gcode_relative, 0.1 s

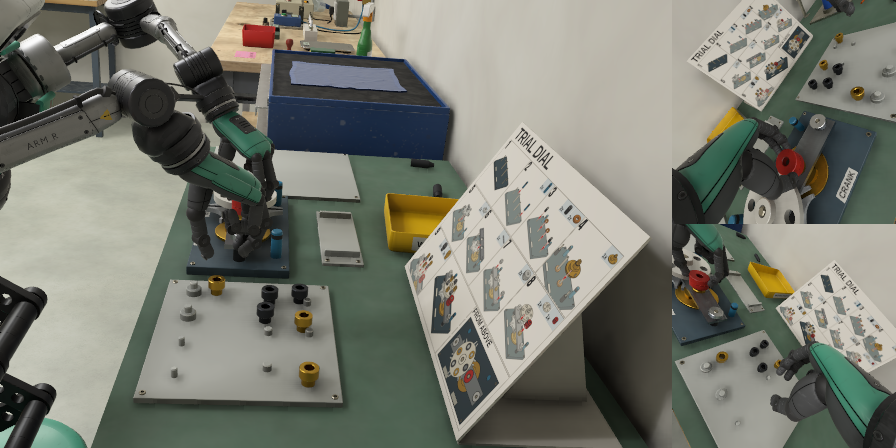R 535 -298 134, -1 1 -100, 90 43 0, 29, tips 15 25 125, 24 69 126, 6 69 126, -10 40 66, -21 39 60. L 548 4 81, 0 0 -100, -86 52 0, 32, tips 15 -23 124, 23 -70 125, 6 -70 125, -10 -43 56, -22 -42 51. Base. Camera 576 -1062 505, 11 91 -40, 99 -8 9

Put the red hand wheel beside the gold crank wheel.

T1 G91 G1 X0.0 Y0.0 Z0.0 A0.0 B0.0 C0.0 S28.7
T2 G91 G1 X-0.1 Y-1.0 Z-0.1 A0.0 B0.0 C-0.2 S17.1
